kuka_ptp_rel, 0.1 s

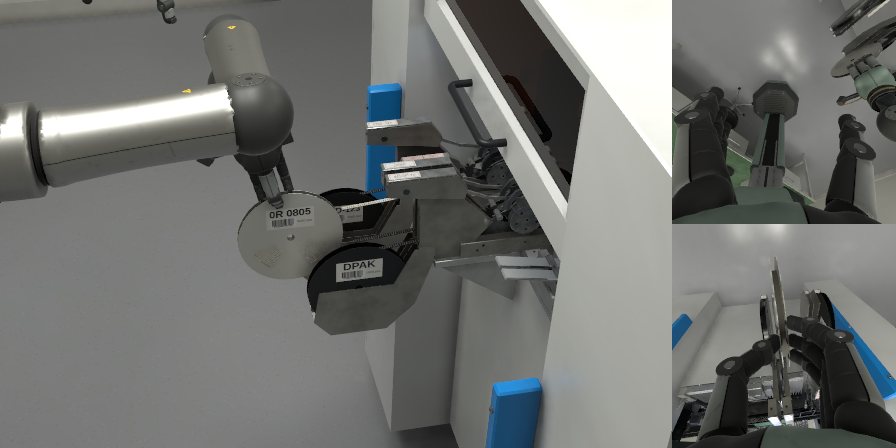R joints 96 49 -103 101 -77 -13 96, 582 -311 982, 24 -12 -96, 69 71 9, 4, tips 0 -11 144, 23 10 146, 0 10 147, -23 11 146. L joints 138 -14 -128 61 -73 64 -112, 557 -62 1270, 0 0 -100, 0 -100 0, 126, tips 0 76 145, 23 -74 147, 0 -74 147, -23 -74 147. Torso joints 796. Camera -589 -1221 2053, 66 45 -61, 56 -83 0

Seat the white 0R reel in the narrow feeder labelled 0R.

R: PTP_REL {A1 1.17, A2 -1.92, A3 -1.72, A4 -0.84, A5 0.91, A6 0.93, A7 1.03}
R: GRIP(0.0)
L: PTP_REL {A1 -0.15, A2 0.17, A3 0.22, A4 0.20, A5 0.01, A6 -0.34, A7 0.14}
SET_torso({t1 1.3})
